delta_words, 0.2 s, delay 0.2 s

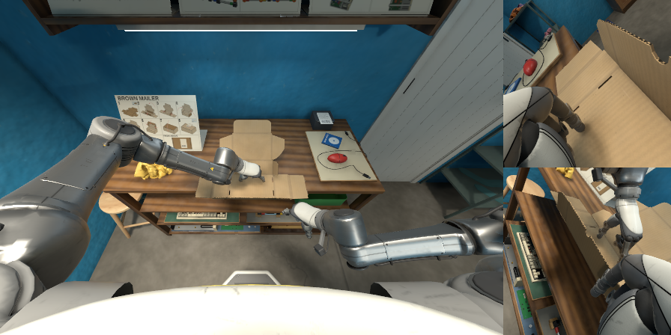R 168 643 221, 0 100 0, -63 0 78, 73, tips 9 -10 133, 17 112 134, 7 47 81, -10 44 71. L 3 708 461, 1 98 18, -100 2 -4, 68, tips 9 7 133, 17 -107 135, 7 -47 80, -11 -43 71. Base. Head 0 52. Camera 1543, 0 79 61, 100 0 0

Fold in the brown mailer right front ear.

R away 1 tipaway 0 close 1t500501500i500496501m500500500r500500500 L left 2 down 8 near 1 tipleft 1 close 15t501498500i502509502m500500500r500500500 B500500500
